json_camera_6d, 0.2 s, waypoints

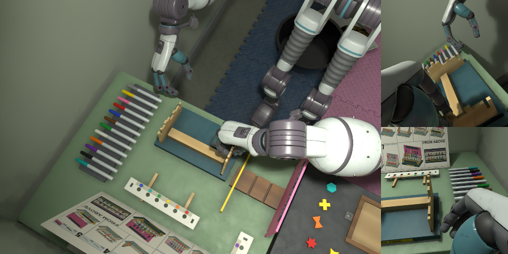R -33 -145 1207, 45 60 66, -73 67 -12, 50, tips 22 23 153, 30 93 155, 6 93 154. L 119 63 1058, -4 45 89, 89 42 -17, 1, tips 22 -45 153, 29 -67 154, 6 -67 154. Camera 1147, -1 -37 -93
{"right": {"position": [-0.033, -0.145, 1.207], "rotation": [0.515, 0.428, -0.742, -0.730, 0.673, -0.119], "gripper": 0.050, "thumb": [0.022, 0.023, 0.153], "index": [0.030, 0.093, 0.155], "middle": [0.006, 0.093, 0.154]}, "left": {"position": [0.119, 0.063, 1.058], "rotation": [0.454, -0.790, 0.412, 0.890, 0.421, -0.174], "gripper": 0.001, "thumb": [0.022, -0.045, 0.153], "index": [0.029, -0.067, 0.154], "middle": [0.006, -0.067, 0.154]}}

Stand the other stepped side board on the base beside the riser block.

{"right": {"position": [-0.033, -0.145, 1.207], "rotation": [0.515, 0.428, -0.742, -0.730, 0.673, -0.119], "gripper": 0.050, "thumb": [0.022, 0.023, 0.153], "index": [0.030, 0.093, 0.155], "middle": [0.006, 0.093, 0.154]}, "left": {"position": [0.119, 0.065, 1.066], "rotation": [0.454, -0.785, 0.421, 0.890, 0.424, -0.168], "gripper": 0.000, "thumb": [0.022, -0.055, 0.150], "index": [0.029, -0.060, 0.152], "middle": [0.006, -0.063, 0.153]}}
